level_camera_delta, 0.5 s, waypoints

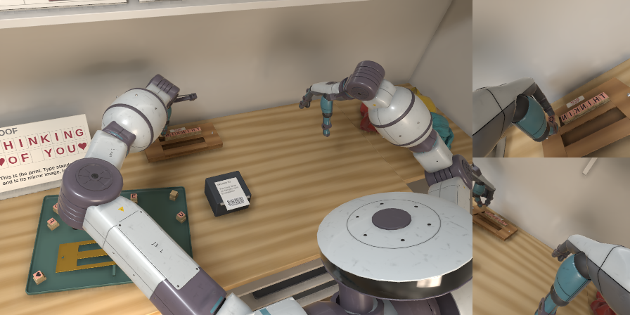R 357 774 950, 0 100 0, -39 0 92, 119, tips 21 -14 152, 30 130 154, 6 130 155. L -157 930 1003, 4 100 -8, 42 -9 -90, 4, tips 21 -40 153, 24 -74 155, 9 -56 79. Base. Camera 1018, 9 72 69, 99 -12 0

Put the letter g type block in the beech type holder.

R499498500500500500500 L497512507500494502496t502484495i503516494m500500500 B500500500
